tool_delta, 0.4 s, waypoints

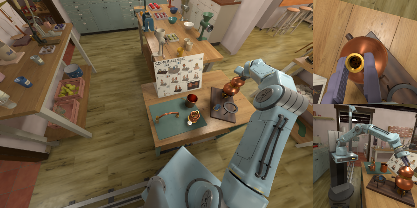R 636 534 568, 47 77 44, 68 0 -73, 22. Camera 1548, 0 84 54, 100 0 0

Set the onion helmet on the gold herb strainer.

R495500507500501500490
